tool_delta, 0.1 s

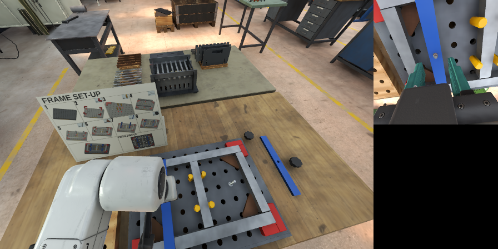R -73 430 38, 0 100 0, 98 0 20, 44. Base. Head -12 55. Camera 542, 0 82 57, 100 0 0

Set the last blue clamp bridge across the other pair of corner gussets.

R500500500 B490500500 E501500
